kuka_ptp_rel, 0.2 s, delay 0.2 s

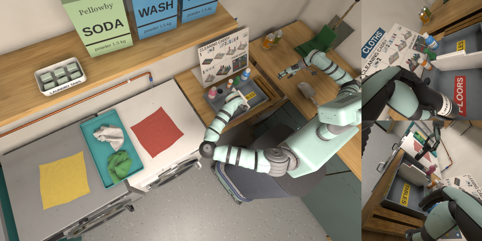R joints 7 73 8 119 125 -91 -3, 371 -330 192, 0 0 -100, 50 86 0, 48, tips 12 9 104, 17 69 105, 4 70 106. L joints 59 53 -46 118 88 -85 51, 452 90 187, -1 1 -100, -70 72 1, 34, tips 12 -14 104, 18 -60 105, 3 -60 105. Torso joints 302. Base. Camera 186 707 1234, 29 -26 -92, -59 -81 4

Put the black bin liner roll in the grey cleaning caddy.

R: GRIP(48.0)
L: PTP_REL {A1 3.52, A2 -6.08, A3 -1.84, A4 -7.59, A5 -2.02, A6 -0.12, A7 0.89}
L: GRIP(18.7)
